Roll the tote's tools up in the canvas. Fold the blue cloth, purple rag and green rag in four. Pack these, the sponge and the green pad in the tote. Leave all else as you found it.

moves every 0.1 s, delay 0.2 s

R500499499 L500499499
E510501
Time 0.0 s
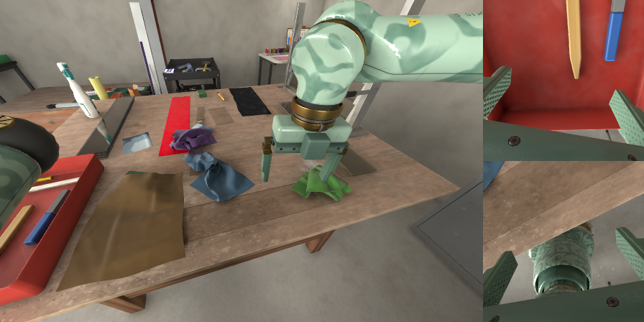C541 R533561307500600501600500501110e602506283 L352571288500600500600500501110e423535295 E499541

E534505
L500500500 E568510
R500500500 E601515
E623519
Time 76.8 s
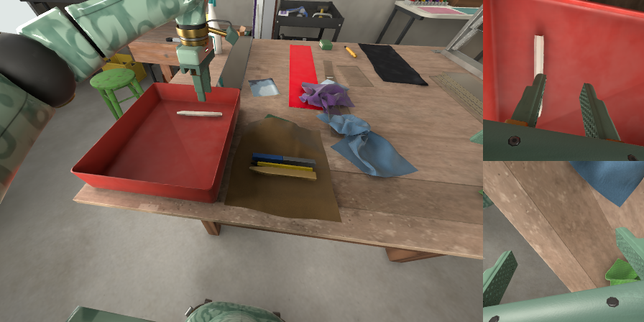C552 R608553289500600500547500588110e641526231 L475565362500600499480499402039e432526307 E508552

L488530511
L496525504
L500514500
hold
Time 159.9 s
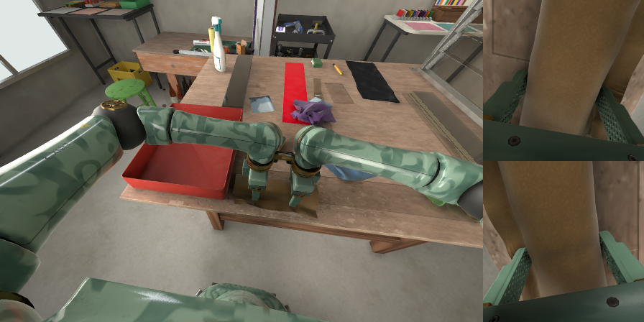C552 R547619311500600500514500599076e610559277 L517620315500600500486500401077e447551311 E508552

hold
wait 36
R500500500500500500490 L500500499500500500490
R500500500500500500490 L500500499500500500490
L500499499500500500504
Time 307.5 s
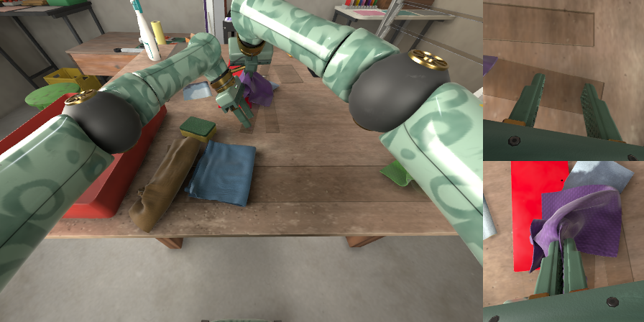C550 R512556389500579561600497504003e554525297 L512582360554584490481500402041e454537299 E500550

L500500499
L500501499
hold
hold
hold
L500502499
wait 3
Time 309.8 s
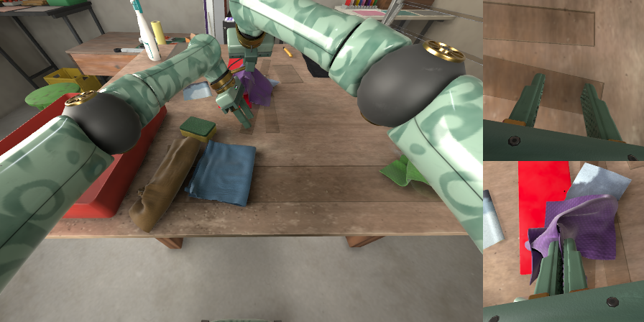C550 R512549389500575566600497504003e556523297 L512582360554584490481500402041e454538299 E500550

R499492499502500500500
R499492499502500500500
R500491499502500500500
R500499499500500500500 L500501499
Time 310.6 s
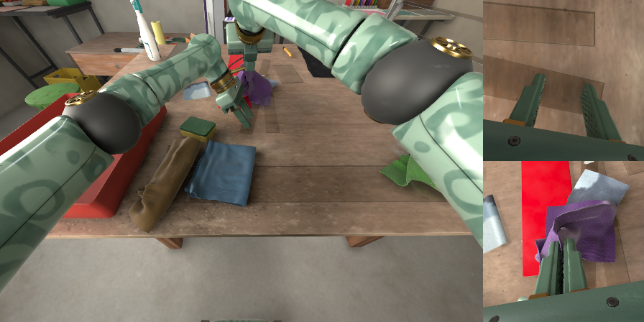C550 R512547389500574568600497504003e556522297 L512582360554584490481500402041e454538299 E500550

hold
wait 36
R500497499501500500500
hold
R500498500
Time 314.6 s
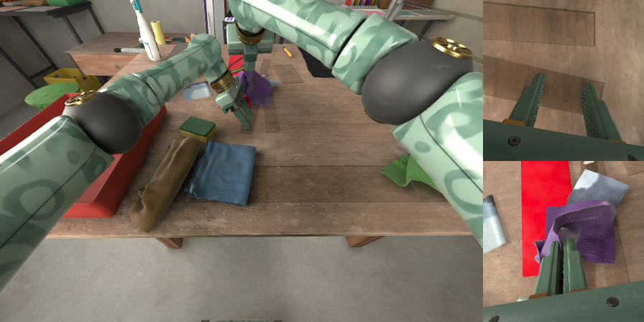C550 R512547389500574568600497504003e557522297 L512582360554584490481500402041e454538299 E500550

hold
hold
hold
hold
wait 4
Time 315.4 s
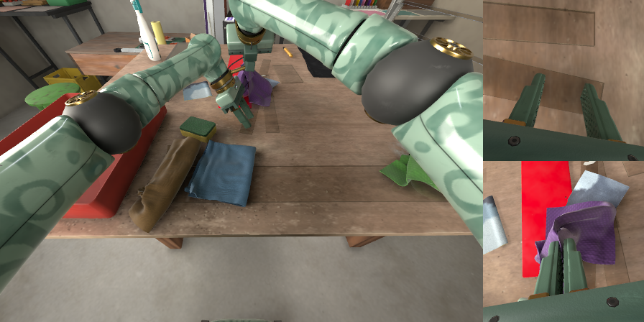C550 R512547389500573568600497504003e557522297 L512582360554584490481500402041e454538299 E500550

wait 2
L500503499
L500504499
L500505499
L500506499
hold
R500500500 L500507499
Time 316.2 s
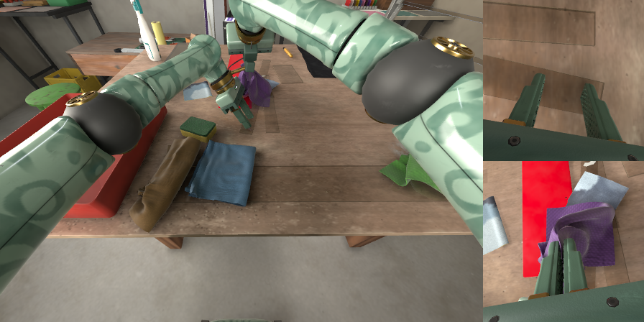C550 R512547389500573568600497504003e557522298 L512582360554584490481501402041e454538299 E500550

hold
hold
hold
hold
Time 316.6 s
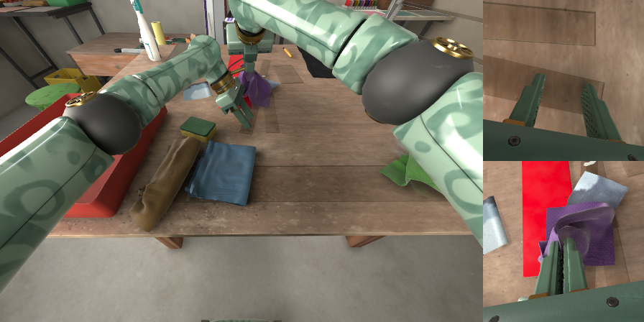C550 R512547389500573568600497504003e557522298 L512583360554583491481501402041e454538299 E500550

hold
hold
hold
hold
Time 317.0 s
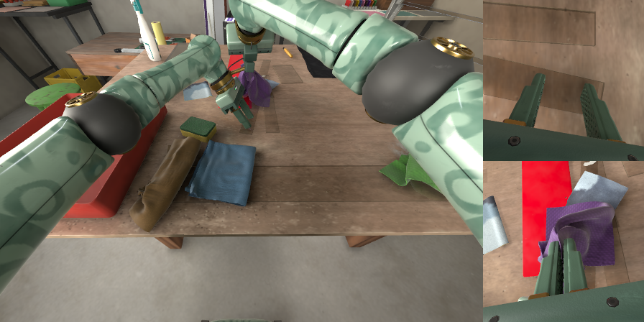C550 R512547389500573568600497504003e557522298 L512583360554583491481501402041e454538299 E500550

hold
hold
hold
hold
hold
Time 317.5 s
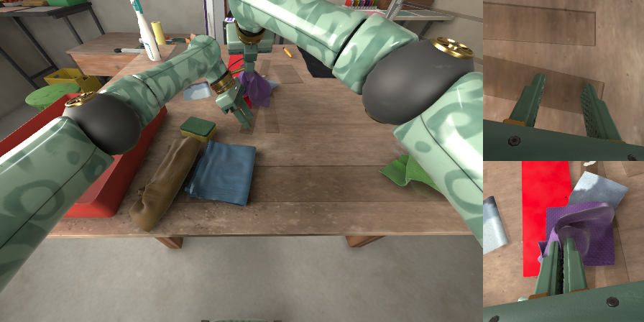C550 R512547389500573568600497504003e557522298 L512582360554583491481501402041e454538299 E500550

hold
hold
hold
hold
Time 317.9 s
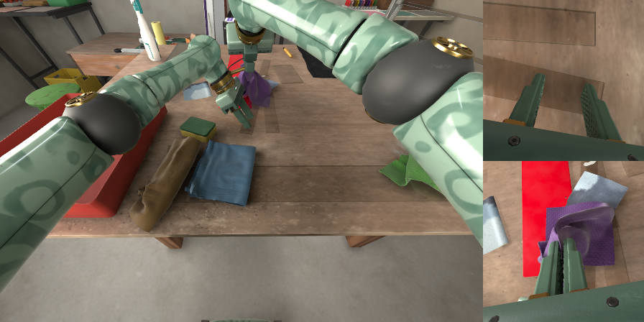C550 R512547389500573568600497504003e557522298 L512582360554583491481501402041e454538299 E500550

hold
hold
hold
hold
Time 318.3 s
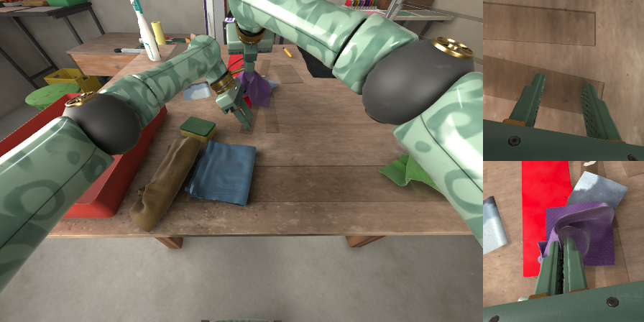C550 R512546389500573568600497504003e557522298 L512582360554583491481501402041e454538299 E500550

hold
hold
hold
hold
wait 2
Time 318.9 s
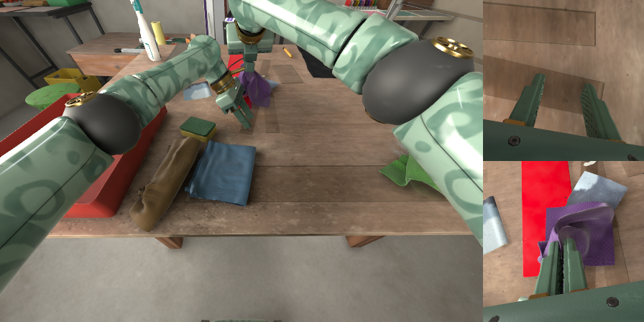C550 R512546389500573568600497504003e557522298 L512582360554583491481501402041e454538299 E500550

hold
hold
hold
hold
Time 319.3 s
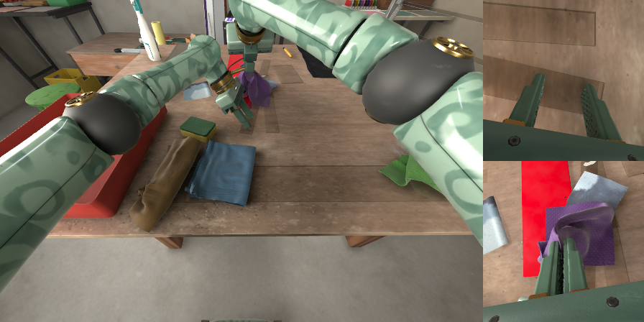C550 R512546389500573568600497504003e557522298 L512582360554583491481501402041e454538299 E500550

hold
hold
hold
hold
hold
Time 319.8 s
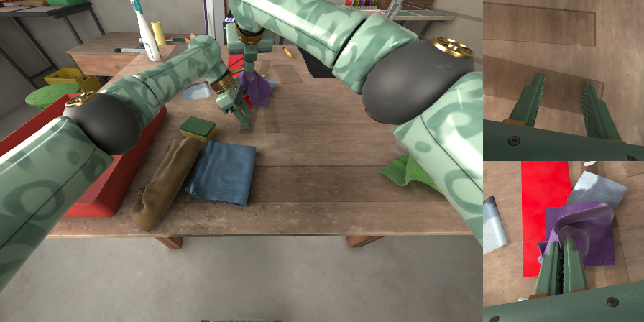C550 R512546389500573568600497504003e557522298 L512582360554583491481501402041e454538299 E500550

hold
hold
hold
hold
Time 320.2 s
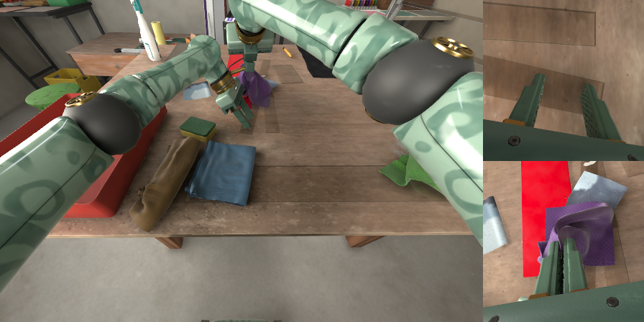C550 R512546389500573568600497504003e557522298 L512582360554583491481501402041e454538299 E500550

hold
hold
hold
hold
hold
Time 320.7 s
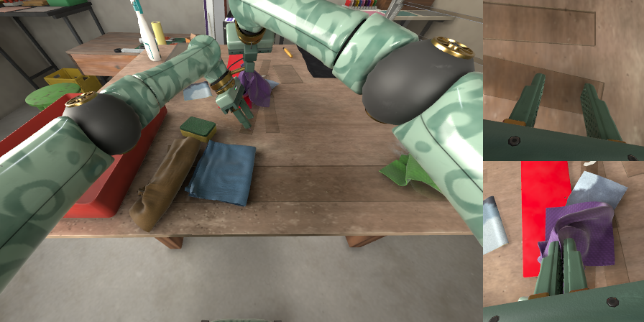C550 R512546389500573568600497504003e557522298 L512582360554583491481501402041e454538299 E500550

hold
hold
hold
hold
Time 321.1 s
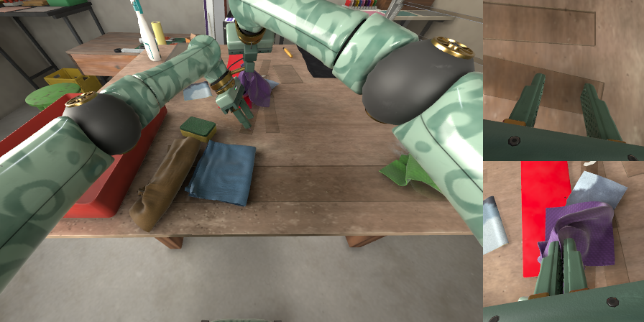C550 R512546389500573568600497504003e557522298 L512582360554583491481501402041e454538299 E500550

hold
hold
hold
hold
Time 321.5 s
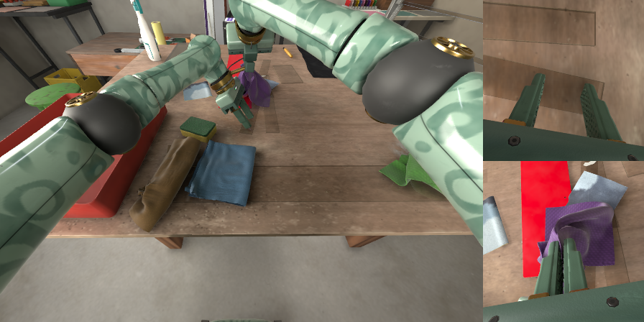C550 R512546389500573568600497504003e557522298 L512582360554583491481501402041e454538299 E500550

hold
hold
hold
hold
